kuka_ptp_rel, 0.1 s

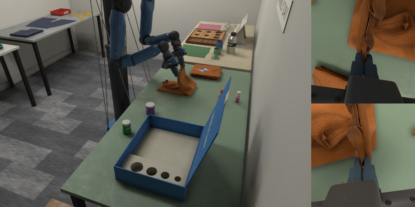R joints -24 -16 129 2 -87 -69, 387 -72 156, 39 20 -90, 92 1 40, 6. L joints -23 -16 129 2 -87 -68, 388 75 156, 39 -21 -90, -92 -2 -40, 6. Torso joints 741. Base. Camera 776 -1492 881, -30 78 -55, 93 36 -1

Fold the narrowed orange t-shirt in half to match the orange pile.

R: PTP_REL {A1 -0.08, A2 -0.78, A3 -0.42, A4 0.38, A5 0.50, A6 0.22}
R: GRIP(7.6)
L: PTP_REL {A1 -0.55, A2 -1.22, A3 -0.39, A4 -0.23, A5 1.64, A6 0.46}
L: GRIP(7.3)
